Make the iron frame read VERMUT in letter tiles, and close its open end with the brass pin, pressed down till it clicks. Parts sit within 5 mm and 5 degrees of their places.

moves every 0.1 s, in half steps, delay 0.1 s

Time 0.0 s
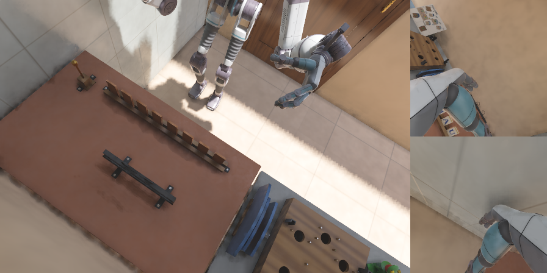C567 R392637421484507402402506517119t521486652i530630654m506630655e476722525 L576636352401507489488484598119t521513652i530370654m506370654e641721452

hold
B501501500
B502504500
B504508500
B506512500
B509516500
B511520500
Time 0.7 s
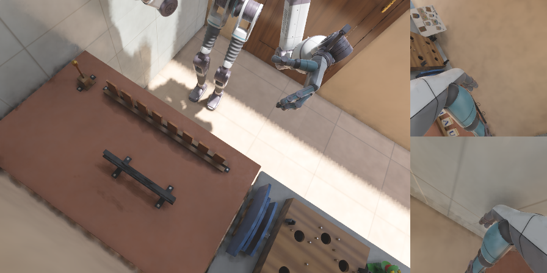C567 R394637418484507402402506517119t521486652i530630654m506630655e478722521 L578635349401507489488484598119t521513652i530370654m506370654e643721448

B514524500
B515528500
B517531500
B518533499
B519535499
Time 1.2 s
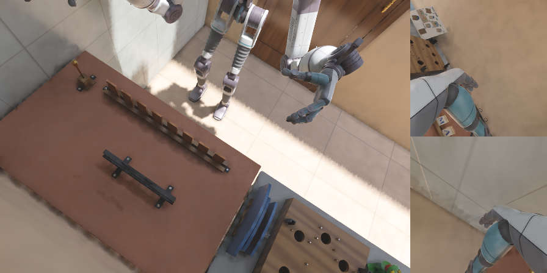C567 R401637407484507402402506517119t521486652i530630654m506630655e485722511 L585635337401507489488484598119t521513652i530370654m506370654e650721438

B520537500
B522539500
B523541500
B523542500
B522542500
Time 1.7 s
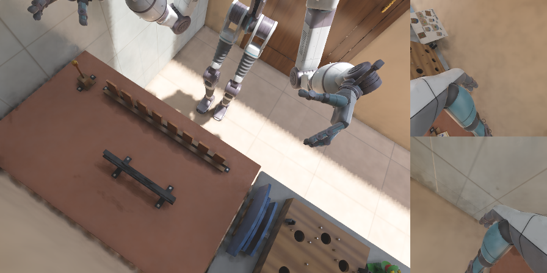C567 R414637386484507402402506517119t521486652i530630654m506630655e499722489 L598635317401507489488484598119t521513652i530370654m506370654e663721415

B522542500
B523541499
B523540499
B522539500
B520537500
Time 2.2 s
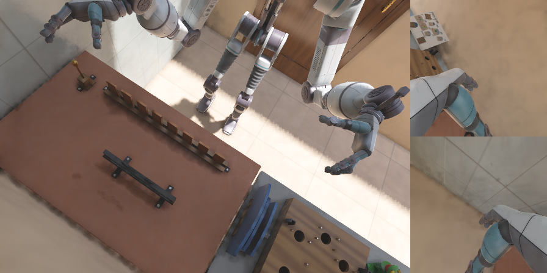C567 R426637367483507402402506517119t521486652i530630654m506630655e511722469 L610635296401507489488484598119t521513652i530370654m506370654e676721395

B519535500
B518533500
B516530500
B514527500
B513523499
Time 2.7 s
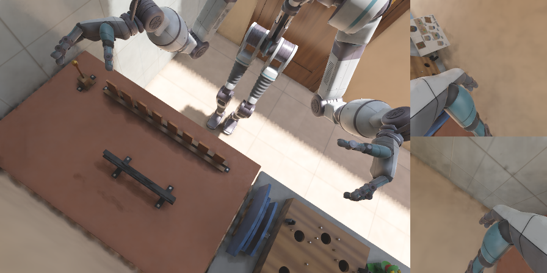C567 R436637350483507402402506517119t521486652i530630654m506630655e521722453 L620636280401507489488484598119t521513652i530370654m506370654e685721380

B511520500
B509516500
B506512500
B504508500
hold
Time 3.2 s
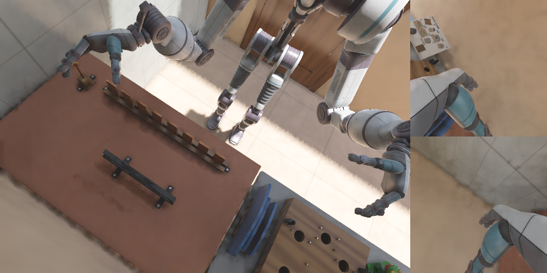C567 R441637342483507402402506517119t521486652i530630654m506630655e525722447 L625636272401507489488484598119t521513652i530370654m506370654e690721373

hold
hold
hold
hold
hold
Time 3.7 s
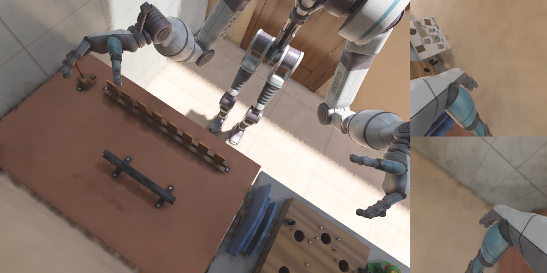C567 R441637342483507402402506517119t521486652i530630654m506630655e525722446 L626635272401507489488484598119t521513652i530370654m506370654e690721372

hold
hold
hold
E493502
E471507
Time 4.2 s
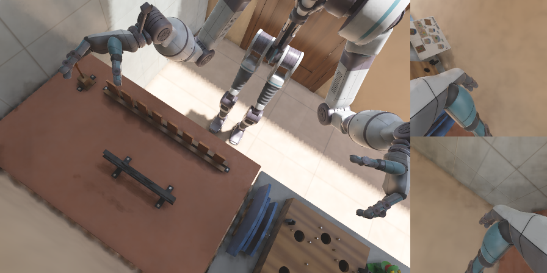C567 R442637342483507402402506517119t521486652i530630654m506630655e525722446 L626635272401507489488484598119t521513652i530370654m506370654e690721372

E438514
E408520
E394523
E402522
E431516
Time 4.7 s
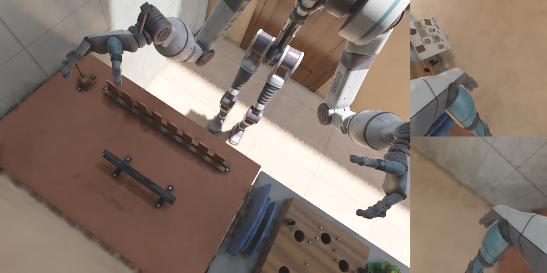C567 R442637342483507402402506517119t521486652i530630654m506630655e525722446 L626635272401507489488484598119t521513652i530370654m506370654e690721372

hold
hold
hold
hold
hold
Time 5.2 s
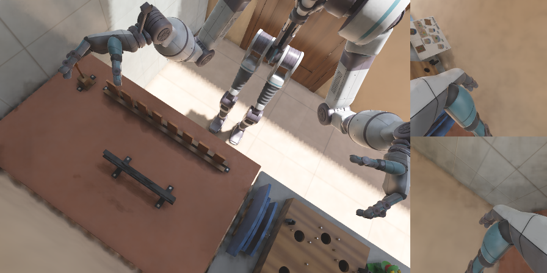C567 R442637342483507402402506517119t521486652i530630654m506630655e525722446 L626635272401507489488484598119t521513652i530370654m506370654e690721372

hold
R509516504507490504500t500501500i500499500m500499500
R520534506515478507500t500504501i500496501m500496500
R524548511518470509500t500507501i500493501m500492500
R526548512520468510500t500509501i500491501m500490500
R528552511521466511500t500511500i500490500m500489500
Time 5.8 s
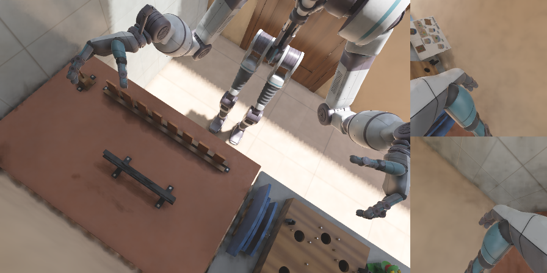C567 R446644343497516401400500503112t522492653i530624655m506624654e518721464 L626635272401507489488484598119t521513652i530370654m506370654e690721372

R531552508521466511500t500511500i500490500m500489500e440460618
R531554508521466511500t500511500i500490500m500489500
R528552509520466510500t500511500i500490500m500489500
R528550509521466509500t500511500i500489500m500489500
R529552507522466510500t500511500i500490500m500489500
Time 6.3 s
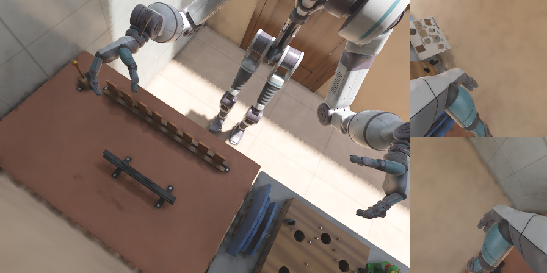C567 R455658345521534408404492475078t522509653i530607655m506607654e505710490 L626635272401507489488484598119t521513652i530370654m506370654e690721372

R532550506521466511500t500511500i500489500m500489500
R532552506521466511500t500510500i500489500m500489500
R531552508522466510500t500509500i500489500m500489500
R530552505522466510500t500509500i500494500m500494500
R530552505521466511500t500508500i500494500m500495500
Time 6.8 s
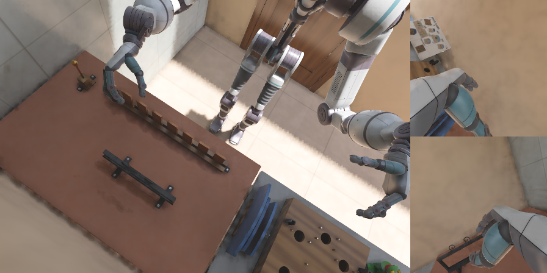C567 R463672347541552425415491447046t522524653i530590655m506590655e491693504 L626635272401507489488484598119t521513652i530370654m506370654e690721372

R531552503521466511500t500502500i500496500m500496500
R533552505522466510500t500503500
R533554505521466509500t500504499i500495499m500498499
R537564505520468510500t500501500i500499500m500499500
R539574506518470509500t500501500
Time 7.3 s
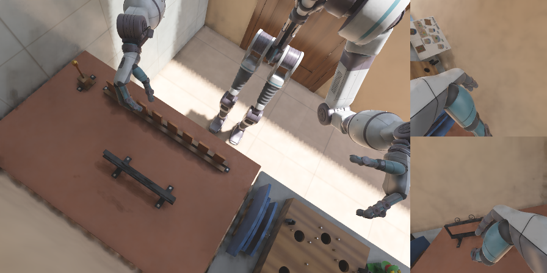C567 R472686349554568450435496425033t522531653i530584654m506585654e480680506 L626635272401507489488484598119t521513652i530370654m506370654e690721372

R541578507515478507500
R535578508509486504500i500501500
R531568508
R522552507502498501500
R512530503
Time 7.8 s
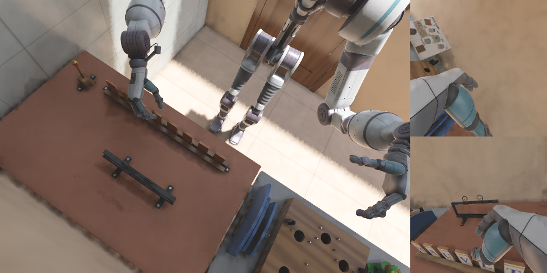C567 R481705352557574464446500416034t522531653i530585655m506585654e482682507 L626636272401507489488484598119t521513652i530370654m506370654e690721372

hold
hold
hold
R512514496t500503500i500496500m500496500
R527530491t500505500i500494500m500495500
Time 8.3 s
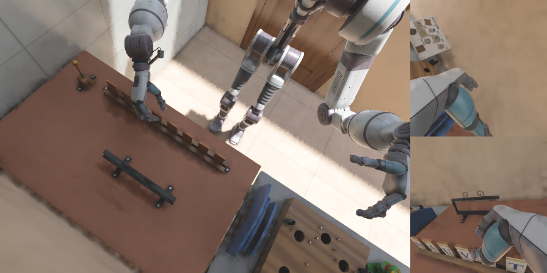C567 R483708352556574464446500416033t522531653i530585655m506584655e482683507 L626635272401507489488484598119t521513652i530370654m506370654e690721372

R538544486m500495500
R540546483t500504500i500494500m500495500
R539548480t500504500i500494500m500495500
R539550477t500504500i500494500m500495500
R533542478t500504500i500494500m500495500
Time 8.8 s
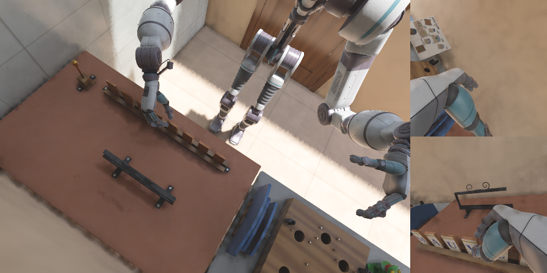C567 R492720347556574464446500416017t522538653i530575655m506576655e488692503 L626635272401507489488484598119t521513652i530370654m506370654e690721372

R525534483t500504500i500494500m500495500
R515518491t499504500i500494500m500495500
Rt499504500i500493500m500495500
R500500500t500504500i500496500m500495500
Rt500502500i500497499m500499500
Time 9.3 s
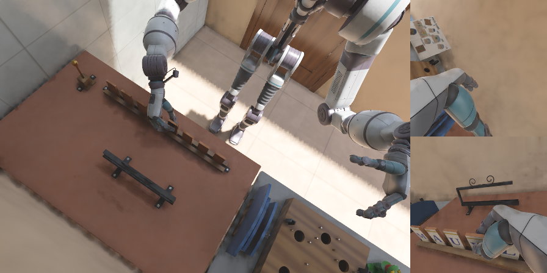C567 R496724345556574464446500416006t521542654i530568656m506569655e491695501 L626635272401507489488484598119t521513652i530370654m506370654e690721372

Rt501510497i500494497m500498498
Rt502518494i500489495m500496497
Rt502522492i499485494m500493496
hold
Rt502521493i499484494m501492497
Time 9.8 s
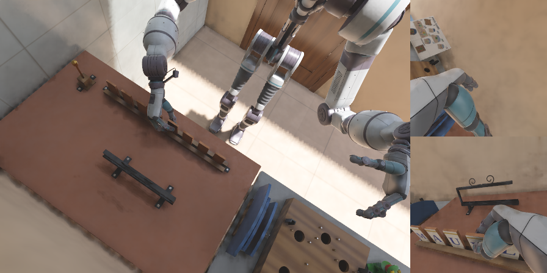C567 R496724345556574464446500416004t521544653i530567655m505569654e491695501 L626636272401507489488484598119t521513652i530370654m506370654e690721372

R500486500
R500464500
R498440499
R496424500
R482426488
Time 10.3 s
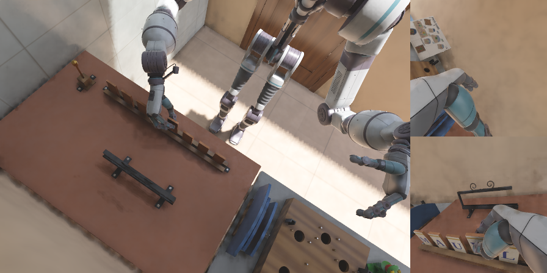C567 R496716345556574463446500416004t521544653i530567655m506569655e489694501 L626635272401507489488484598119t521513652i530370654m506370654e690721372

R454440468
R425464454
R403482451
R392498461
R387502477
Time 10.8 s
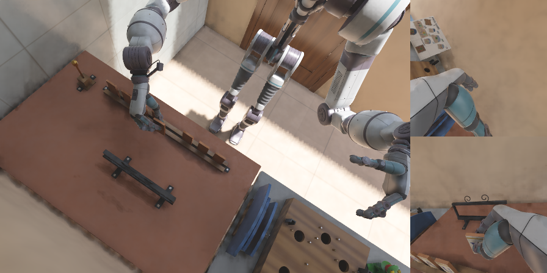C567 R477706335557574464446500416004t521544653i530567655m506569655e479688489 L626636271401507489488484598119t521513652i530370654m506370654e690721372

R384504487
R384504492
R384506492499502502500
R385508490
R387508484499502502500
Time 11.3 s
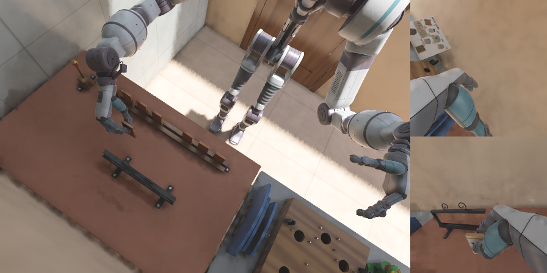C567 R448707332556574464446500416004t521544653i530567655m506569655e474685479 L626635272401507489488484598119t521513652i530370654m506370654e690721372

R393508474
R404510461
R417512448
R433512445
R453510451
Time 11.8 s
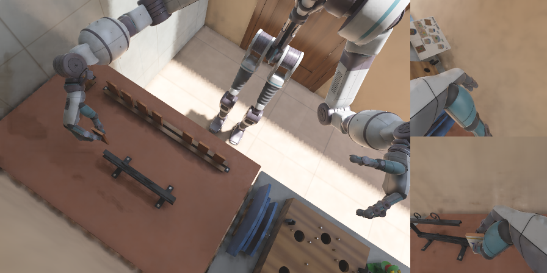C567 R424710322557574463446500416004t521544653i530567655m506569655e471682458 L626636272401507489488484598119t521513652i530370654m506370654e690721372

R474508467
R489502484
hold
Rt504521492
hold
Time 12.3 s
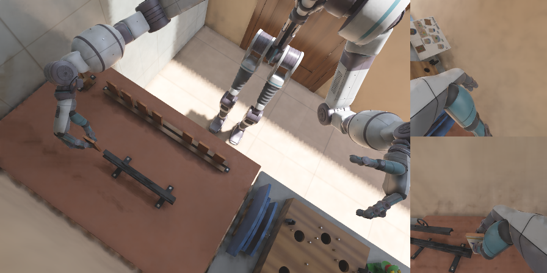C567 R421710318556574463445499416004t521544653i530567655m506569655e471681452 L626635272401507489488484598119t521513652i530370654m506370654e690721372

hold
R505502496500506493500
R513502492501512487500
R522502488502510489500
R527498484
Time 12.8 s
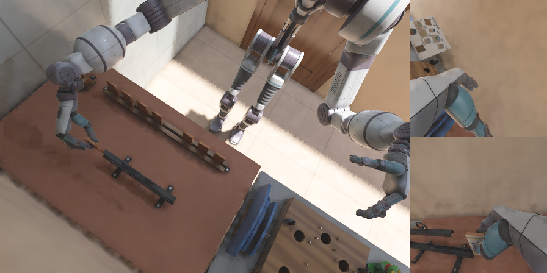C567 R423711317558571461441503419003t522544653i530567655m506569655e472682452 L626636272401507489488484598119t521513652i530370654m506370654e690721372

R528498482
R529500481
R526500481
R525500483
R515502491
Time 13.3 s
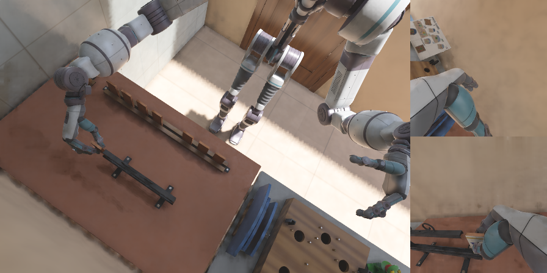C567 R430711312558571460441503420004t522544653i530567655m506569655e473684451 L626636272401507489488484598119t521513652i530370654m506370654e690721372

R507506497
R502504501
hold
hold
R500500500
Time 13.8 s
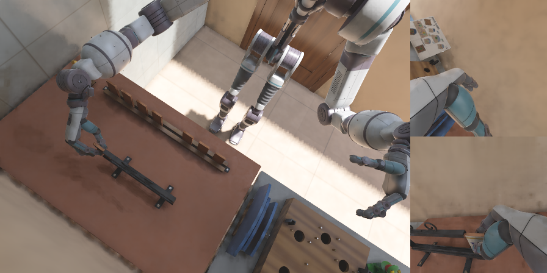C567 R431711311558571460441503420004t522544653i531567655m506569655e474685451 L626635272401507489488484598119t521513652i530370654m506370654e690721372

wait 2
R503500499503500502500
R505498496505498503500
R516498489
R528500482502500501500
R536500478
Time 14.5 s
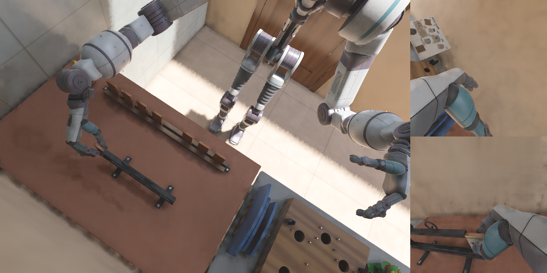C567 R432711311557573462441504419004t522544653i531567655m506569655e473684451 L626635272401507489488484598119t521513652i530370654m506370654e690721372

R536498478501500503500
R536498478
R532500480
R519500489
R508500495
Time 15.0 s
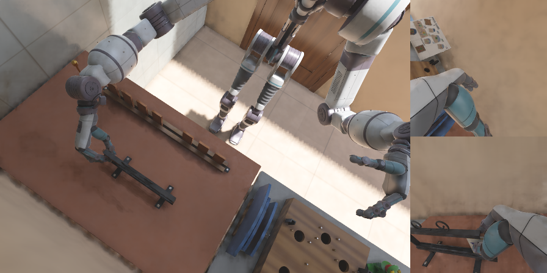C567 R441711305556574462441503419004t522544653i531567655m506569655e475686449 L626636272401507489488484598119t521513652i530370654m506370654e690721372

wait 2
Rt502511497i499492497m500496498
Rt499500500i500499500m500499500
Rt500499500i500501500m500501500
hold
Rt500500499i500501500m500501500
Rt500499500m500501500
Rt500495500i500505500m500505500
Rt500491500i500516500m500511499
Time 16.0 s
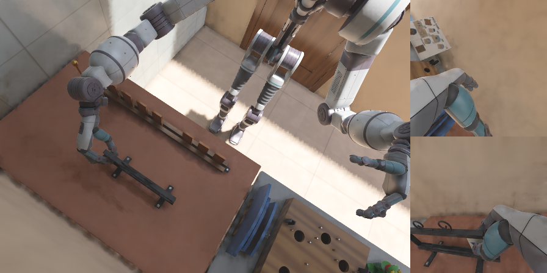C567 R441711304556574462441503419010t521540653i531570656m506572655e475686449 L626636272401507489488484598119t521513652i530370654m506370654e690721372

Rt500490500i499515498m500512499
Rt500491500i499512499m500510500
Rt500495500
Rt500499500
R491492506t500501500
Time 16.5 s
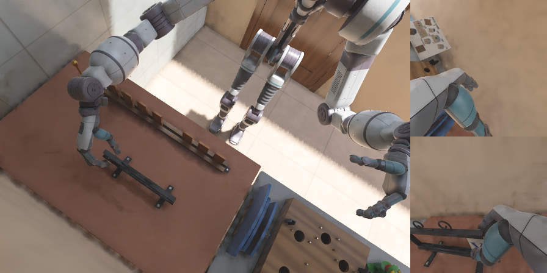C567 R441711305556574462441503419035t521529653i530585654m506585655e475686449 L626635272401507489488484598119t521513652i530370654m506370654e690721372

R476478515m499500500
R458464528
R448458536
R446458551
R451464568502500501500
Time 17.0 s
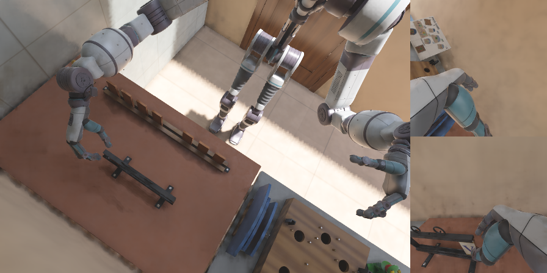C567 R432703312556574462441503419034t521531653i530586654m505585655e471682452 L626635272401507489488484598119t521513652i530370654m506370654e690721372

R460480591504498505500
R471490607505496508500
R479498617505496508500
R481500618503496507500
R481502618503496507500
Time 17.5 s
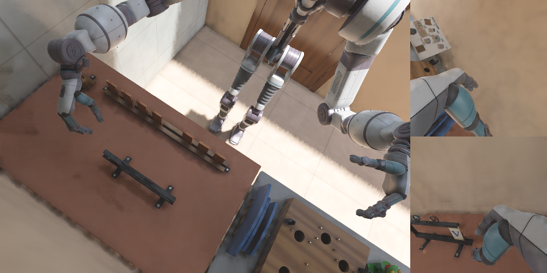C567 R424701338552578465442502418034t521531653i530586654m505585655e468677475 L626635272401507489488484598119t521513652i530370654m506370654e690721372

R479502620505496508500e498466606
R479502620505496508500e501460605
R479500620505496508500
R481502618505496508500
R481502618506496506500
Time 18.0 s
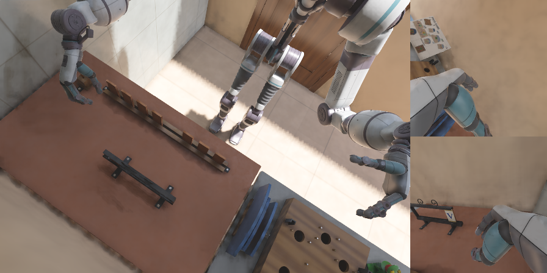C567 R419701368546583469444500417034t521531653i530586654m505585655e470668502 L626635272401507489488484598119t521513652i530370654m506370654e690721372

R485508614504498505500
R497516608504498505500
R511524590
R520526565502498501500
R518524538
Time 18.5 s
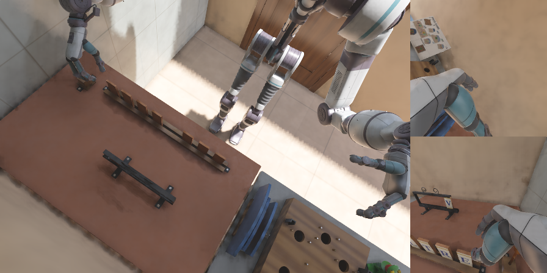C567 R419705392543586471445499416034t521531653i530586654m505585655e478666520 L626635272401507489488484598119t521513652i530370654m506370654e690721372

hold
hold
hold
hold
hold
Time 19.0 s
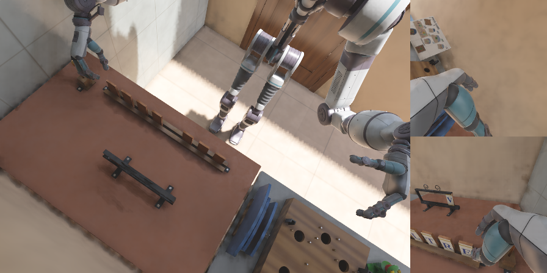C567 R420707394543586472446500416034t521531653i530586654m505585655e479667521 L626636272401507489488484598119t521513652i530370654m506370654e690721372

R507514493t500501500i500499500m500498500
R513530484t500504500i500496500m500495500
R519544479m500495500
R519548479t500504500i500496500m500495500
R524552482t500503500i500496500m500495500
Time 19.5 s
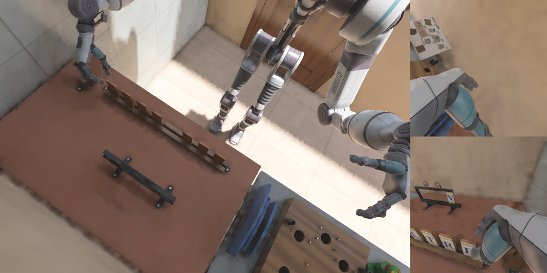C567 R423714390543586472446500416026t522534653i530582654m505580655e480670520 L626636272401507489488484598119t521513652i530370654m506370654e690721372

R525552483t500503500i500496500m500495500
R523544486t500503500i500496500m500494500
R516534489t500504500i500495500m500494500
R509518494t500504500i500495500m500494500
R504508498t500504500i500495500m500494500
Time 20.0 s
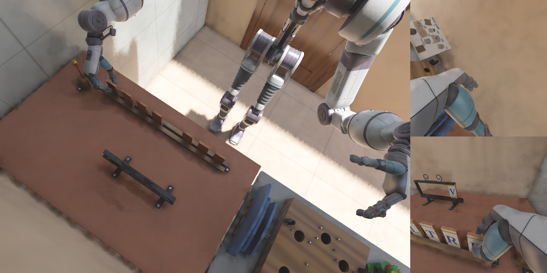C567 R428724387543586472446500416013t522539653i530575655m505571655e483675518 L626635272401507489488484598119t521513652i530370654m506370654e690721372

Rt500504500i500495500m500494500
Rt499504500i500495500m500495499
Rt499499500i500495500m500500499
Ri500495500
Rt500502500i500499500m501497499
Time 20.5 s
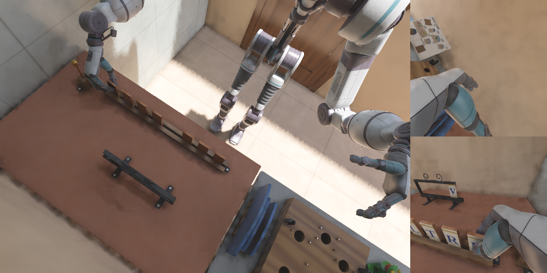C567 R428724387543586472446500416008t521540653i530568655m505568655e483675518 L626636272401507489488484598119t521513652i530370654m506370654e690721372

Rt501511498i500496498m501495499
Rt502519494i500492496m501493497
R500488500t502523492i500488495m500491496
R500466500
R500440500i499487495
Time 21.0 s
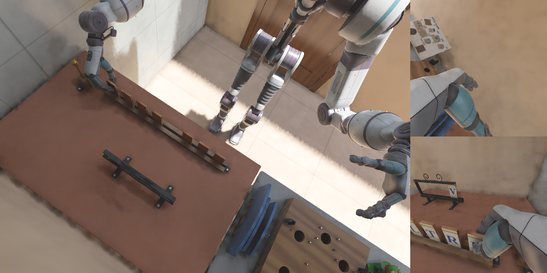C567 R428721387543586472446500416003t522543653i530567654m505567655e482674519 L626636272401507489488484598119t521513652i530370654m506370654e690721372

R499422497m501490496
R499424476m501491496e470460495
R499444442e460468467
R502470413e452474445
R501488398e456490431
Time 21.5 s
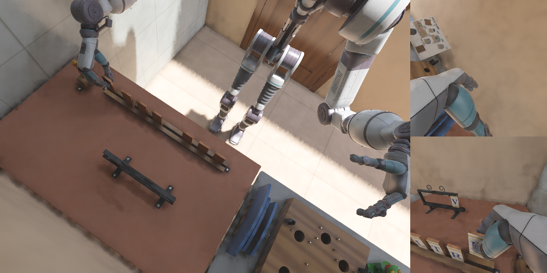C567 R428707378543586472446500416003t522543653i529568654m505566655e474666514 L626635272401507489488484598119t521513652i530370654m506370654e690721372

R501496396
R500500393
R501498388497502501500
R502502387
R500504386498502503500
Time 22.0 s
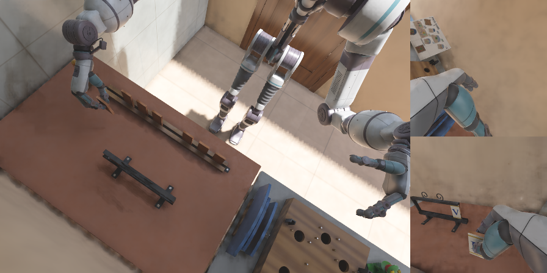C567 R428706351544585472446500416003t522544653i529568654m505566655e468672490 L626635272401507489488484598119t521513652i530370654m506370654e690721372

R493504386
R486506389499502502500
R478508398
R473512409
R474510426
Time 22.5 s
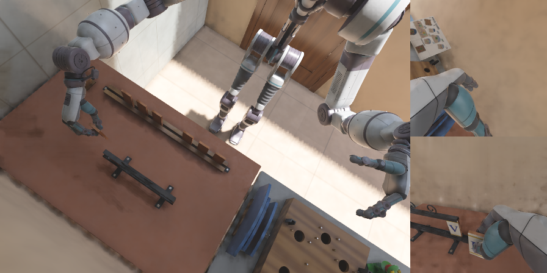C567 R424708325544585471445500416003t522544653i529568654m505566655e468677462 L626636272401507489488484598119t521513652i530370654m506370654e690721372

R480510446
R489506474
R495502492
hold
hold
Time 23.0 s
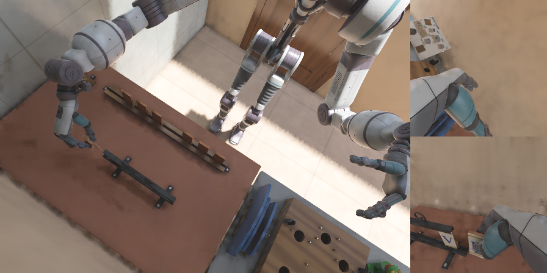C567 R421709318543586471445499416003t522544653i529568654m505566655e468677454 L626635272401507489488484598119t521513652i530370654m506370654e690721372

hold
hold
Rt501520493i500487495m501491495
R502502501497498501500
R504506498490494501500
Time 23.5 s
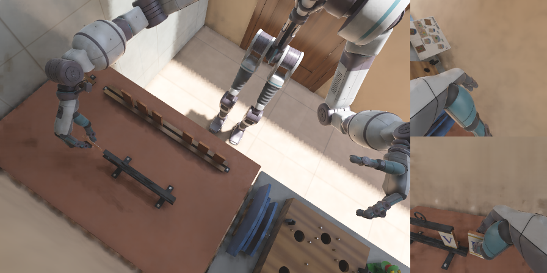C567 R421709317543586471445498416003t522543653i529568654m505566655e468678454 L626635272401507489488484598119t521513652i530370654m506370654e690721372

R510512492484488499500
R519508486488490500500
R525502483
R528498482
R531502482
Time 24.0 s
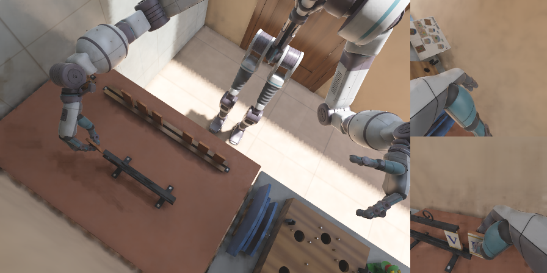C567 R426710314544583467450492414003t522543653i530568654m505566655e471681453 L626635272401507489488484598119t521513652i530370654m506370654e690721372

R528500482498500499500
R524500485
R514504490
R505506496
hold
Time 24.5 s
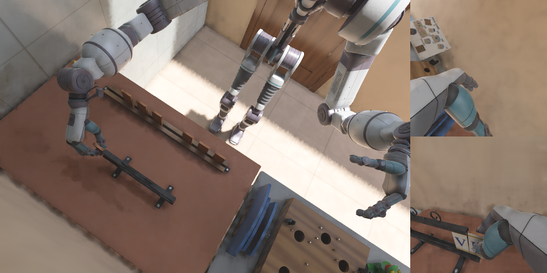C567 R431711311545583466450492414003t522543653i530568654m505566655e472683452 L626636272401507489488484598119t521513652i530370654m506370654e690721372

hold
hold
R501502498503500502500
R506502494504500505500
R518502488
R526502481
